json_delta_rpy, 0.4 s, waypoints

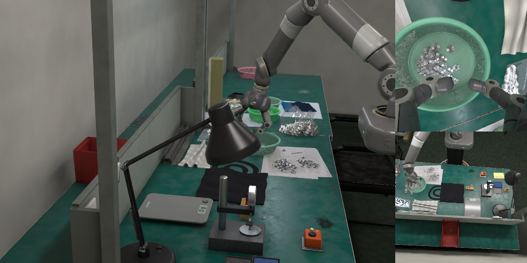R 547 -391 84, 18 -3 -98, 95 -24 19, 23, tips 0 -24 158, 30 125 157, 0 22 160, -30 121 160. Camera 423 1711 779, 15 -94 -32, -99 -17 2

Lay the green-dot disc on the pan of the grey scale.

{"arm": {"position": {"x": -11.3, "y": 132.6, "z": 7.1}, "rotation": {"roll": 4.5, "pitch": 3.0, "yaw": -27.4}, "thumb": {"thumb_x": 0.0, "thumb_y": 0.8, "thumb_z": 0.1}, "index": {"index_x": 0.0, "index_y": 0.3, "index_z": -0.3}, "middle": {"middle_x": 0.0, "middle_y": 0.1, "middle_z": -0.1}, "ring": {"ring_x": 0.0, "ring_y": 4.0, "ring_z": -4.0}}}
